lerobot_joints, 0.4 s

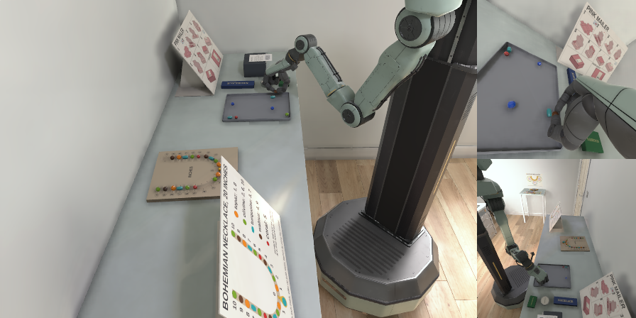R joints 95 19 108 17 -93 -23, 102 -565 36, 0 0 -100, 40 -92 0, 1, tips 22 40 129, 24 69 131, 8 53 81, -13 49 72. Torso joints 572. Base. Camera 1071 451 859, -44 -62 -65, -77 63 -8
{"j1.pos": 95.4, "j2.pos": 18.5, "j3.pos": 108.2, "j4.pos": 16.7, "j5.pos": -93.0, "j6.pos": -22.8, "grip.pos": 1, "thumb_x.pos": 22.4, "thumb_y.pos": 40.4, "thumb_z.pos": 129.0, "index_x.pos": 24.2, "index_y.pos": 68.8, "index_z.pos": 131.5, "middle_x.pos": 8.2, "middle_y.pos": 52.6, "middle_z.pos": 80.6, "ring_x.pos": -13.4, "ring_y.pos": 49.4, "ring_z.pos": 71.9, "t1.pos": 571.8, "forward.pos": 0.0, "left.pos": 0.0, "turn_left.pos": 0.0}

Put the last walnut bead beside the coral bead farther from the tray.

{"j1.pos": 85.2, "j2.pos": 16.0, "j3.pos": 116.3, "j4.pos": 10.8, "j5.pos": -96.3, "j6.pos": -12.8, "grip.pos": 0, "thumb_x.pos": 22.4, "thumb_y.pos": 43.5, "thumb_z.pos": 127.6, "index_x.pos": 25.3, "index_y.pos": 65.2, "index_z.pos": 129.9, "middle_x.pos": 8.2, "middle_y.pos": 52.8, "middle_z.pos": 80.2, "ring_x.pos": -13.3, "ring_y.pos": 49.4, "ring_z.pos": 71.8, "t1.pos": 571.8, "forward.pos": 0.3, "left.pos": 0.1, "turn_left.pos": 0.0}
